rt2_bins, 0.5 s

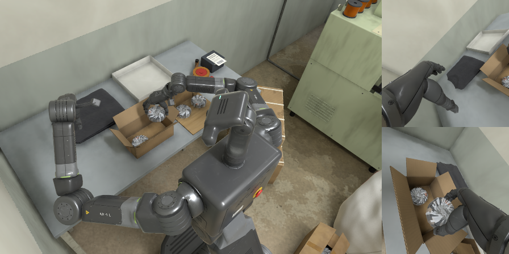R 541 -121 986, 0 0 -100, 75 66 -1, 84, tips 16 -3 124, 23 96 125, 6 97 125, -10 43 56, -22 42 51. L 573 232 1207, 18 -9 -98, -92 34 -20, 96, tips 15 12 123, 21 -106 124, 4 -106 125, -13 -107 122, -28 -104 102. Base. Camera -232 426 2049, 44 -45 -78, -68 -74 5

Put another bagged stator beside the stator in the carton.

0 128 130 124 128 128 128 71 127 127 128 128 128 128 128 128 128 128 128 128 128 128 128 128 127 128 128 128 128 0 128 128 128 128 128 128 128 128 128 128 128 128 128 128 128 128 128 128
